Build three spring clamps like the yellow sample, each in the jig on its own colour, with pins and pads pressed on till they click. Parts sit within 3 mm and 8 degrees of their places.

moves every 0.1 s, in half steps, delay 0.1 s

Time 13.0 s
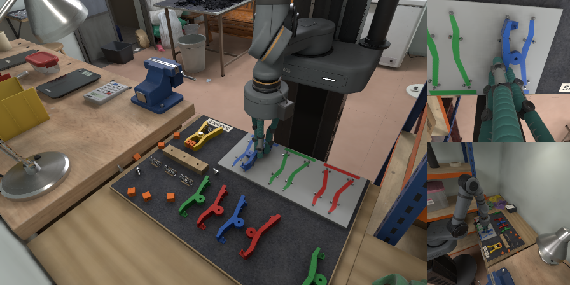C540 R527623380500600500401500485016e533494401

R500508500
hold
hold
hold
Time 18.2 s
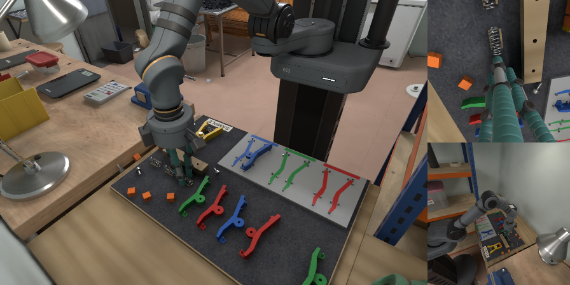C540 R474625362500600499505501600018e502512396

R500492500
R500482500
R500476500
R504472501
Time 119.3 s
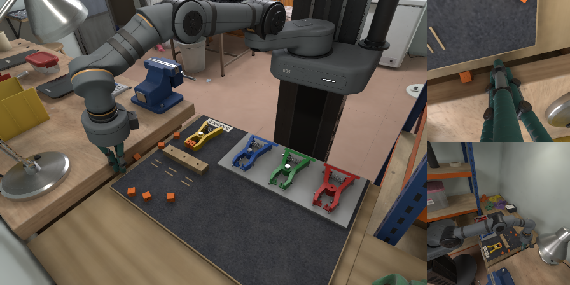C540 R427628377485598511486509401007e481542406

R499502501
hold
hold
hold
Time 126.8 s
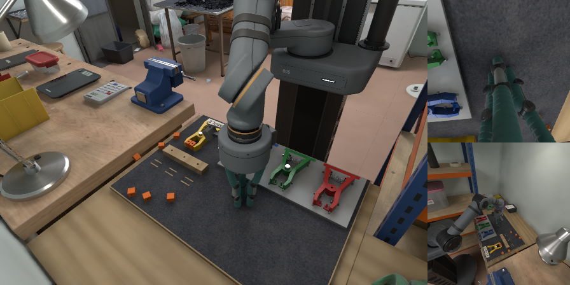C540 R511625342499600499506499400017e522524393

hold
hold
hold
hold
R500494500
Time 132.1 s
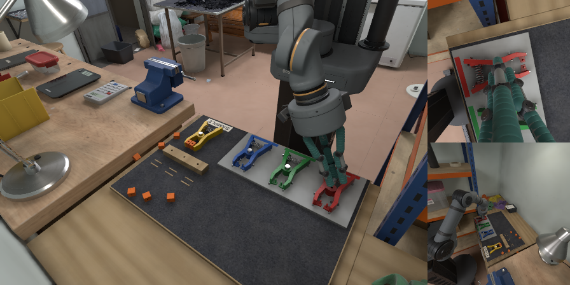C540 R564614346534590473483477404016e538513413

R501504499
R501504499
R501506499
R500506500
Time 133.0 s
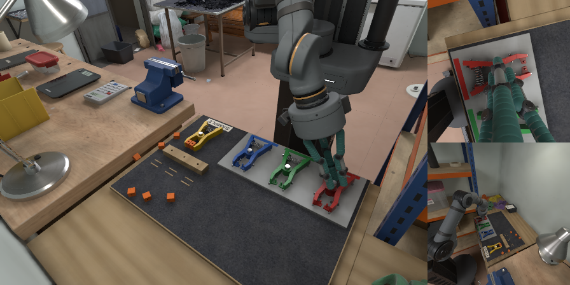C540 R564616345535590472483477404016e538514412

R499510499
R499514499
R497520500
R500522500
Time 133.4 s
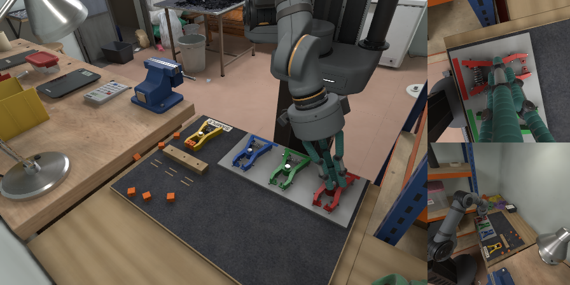C540 R564617345535590472483477404016e538515412

R500524500
R500530500
R500530500
hold
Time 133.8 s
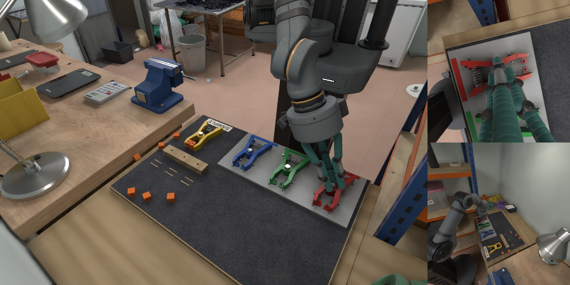C540 R564619345535589471482476405016e538516411

hold
R500512500
R500504500503500500510
R500502500
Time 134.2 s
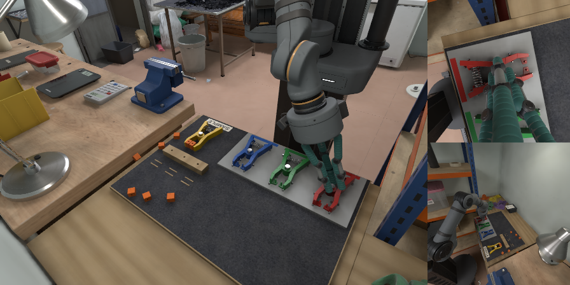C540 R564619345535589472483477404016e538516411

hold
R500502500
hold
hold
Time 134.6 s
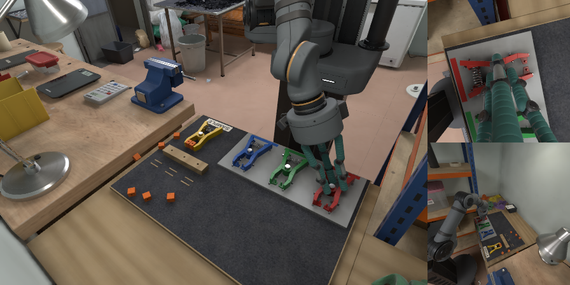C540 R564619345535590473482477404026e538516411

hold
R500492500
R500484500
R500478500
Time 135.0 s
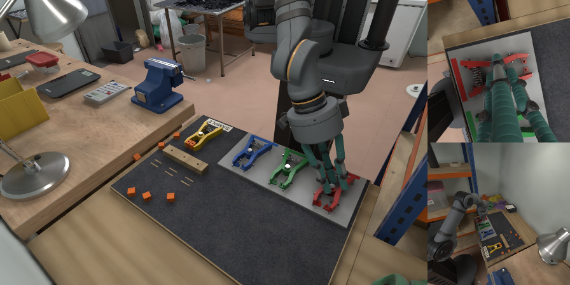C540 R564618345535590472482477404026e538515411

R497476500501504501500
R480478501511522499500
R457482500521540497506
R428488500528554496500
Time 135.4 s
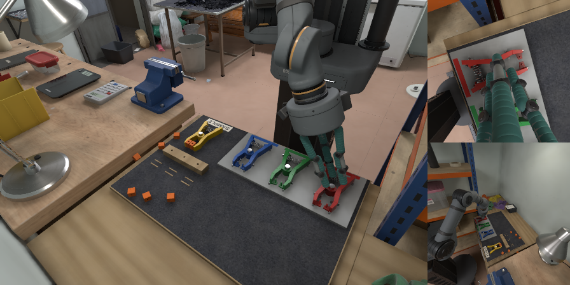C540 R561613345532591474472483406026e537512412

R404492503530560497500
R388492502527560500500e458500490
R384494504526558501500e456508490
R381498504523558502500
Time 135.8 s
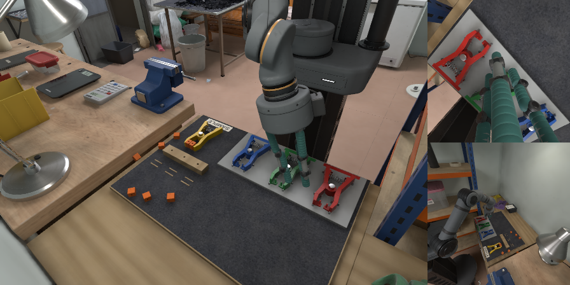C540 R536611346523596482429503429032e527510410

R378500504521556503500
R380500503519556503500
R380500503517556505500
R378504504516556506500
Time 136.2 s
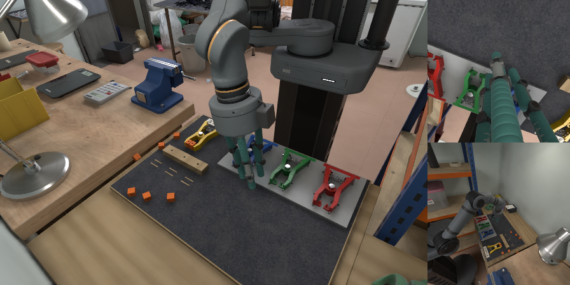C540 R513610347516598487408510461032e519512407

R380506503516556506500
R380506503515558508500
R382508500513558509500
R392510500512556511500
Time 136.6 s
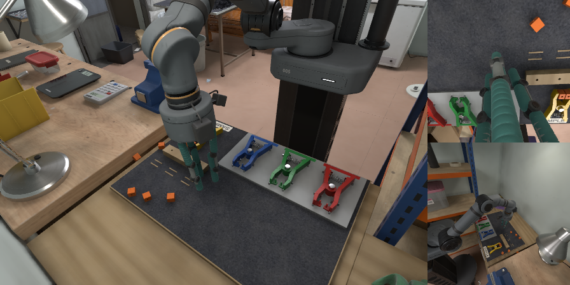C540 R486611348508599494400509505032e508517402

R405514501511552512500
R429516501508542509500
R455516500505530507500
R477512498
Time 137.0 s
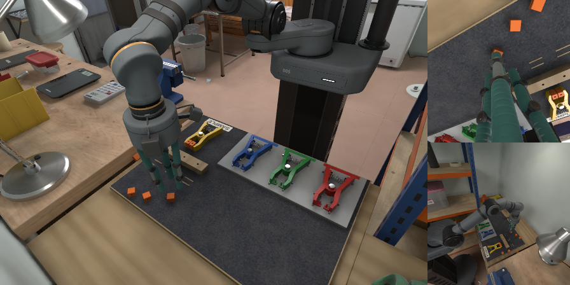C540 R468614349501600500409501540032e499524396

R494504497500502503500
Re502504507
R501498499499500501500
hold
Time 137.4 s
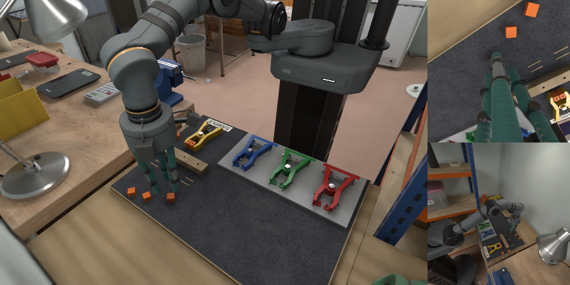C540 R466615348500600500410500544032e499526395

hold
R505512507
R506524514500498500500
R503530511
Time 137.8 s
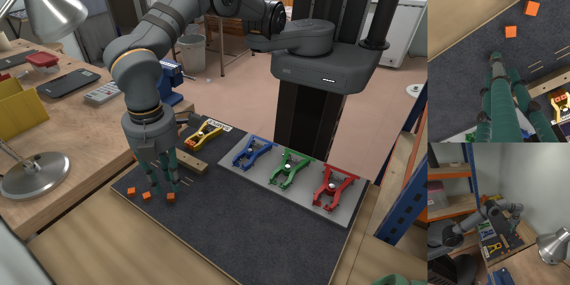C540 R467617349499600500410500543032e499526396

R502532504
R500532500
R501526499
R501516499
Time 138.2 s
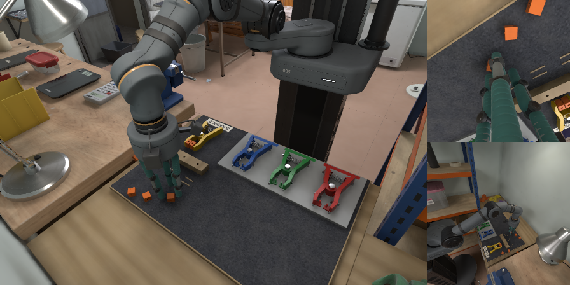C540 R467624350500600500410500543032e498529396

R500508500
hold
hold
R500500500500500500477
hold
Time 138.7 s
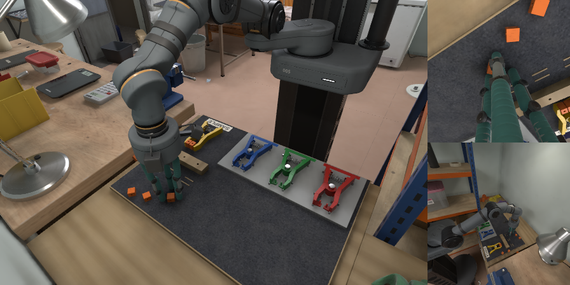C540 R467625350500600500410500543032e498530396

hold
hold
hold
hold
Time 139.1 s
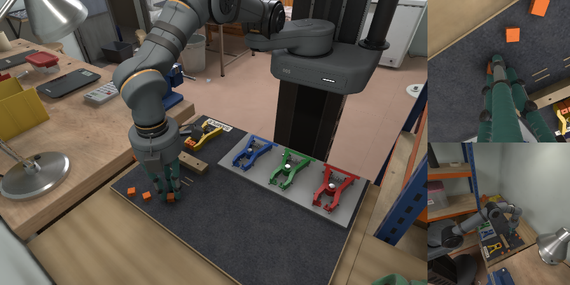C540 R467625350500600500410500543023e498530396

hold
hold
hold
hold
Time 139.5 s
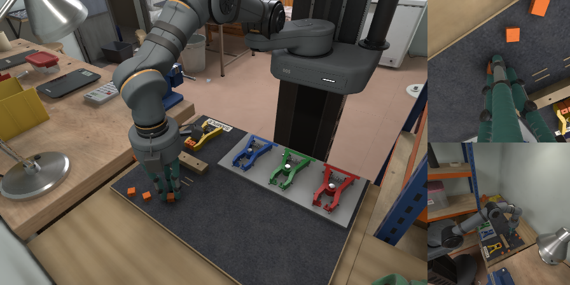C540 R467625350500600500410500543022e498530396

R500486500
R501472501501498501500
R509472502509488511500
R520480502518478522500
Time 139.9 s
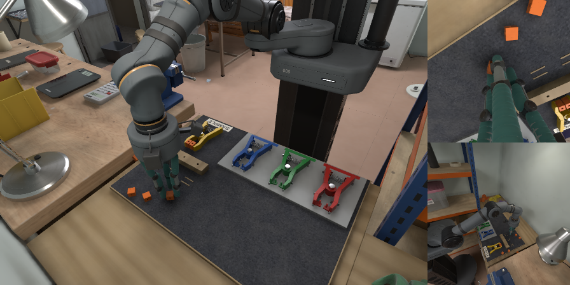C540 R467622350498600501409498541022e500527395

R539486505530470529500e566488462
R553488510539462535500e582496453
R566492513547456537500
R575496516555456538500
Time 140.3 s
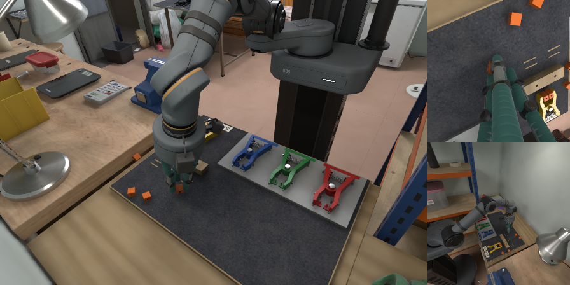C540 R474619352478596517405475519022e511525389

R580500515560458535500
R579504517564460533500
R569508516563466529500
R560512514557472524500
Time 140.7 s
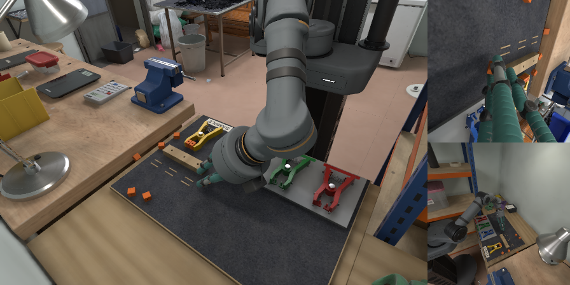C540 R491619355447574541415453474022e534531373

R540520509540482515500
R522522506525492509500
R506516505
R501506501503498500500
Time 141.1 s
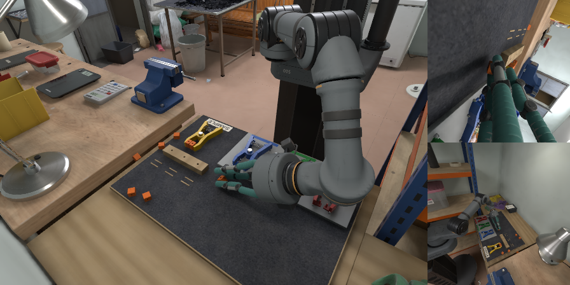C540 R500623357432551552427456448022e548544360

hold
hold
R500500500500500500510
R500500500500500500508
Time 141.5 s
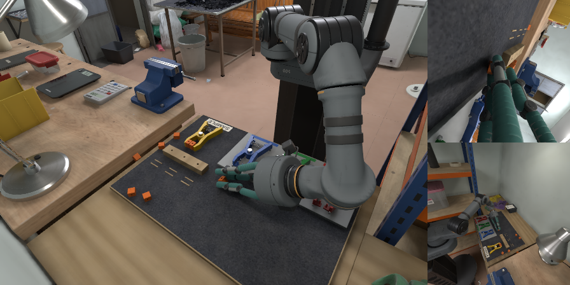C540 R501623357431550552427456447022e549545360

hold
hold
hold
hold
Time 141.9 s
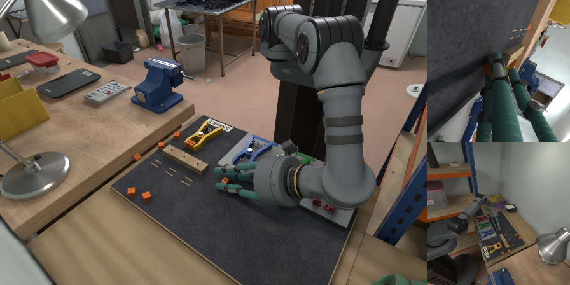C540 R501623357431550552427456447030e549545360

R500488500
R500476500500500497500
R500474500501494484500
R500478500501486466503
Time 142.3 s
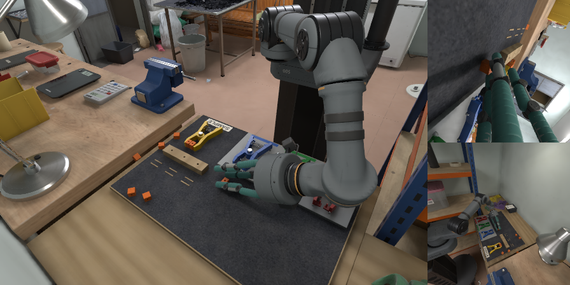C540 R501620357432552552427458446030e548539362

R501480499501476450500
R504482498499468441500
R505488497496460435500
R507492495492454431500e437428589
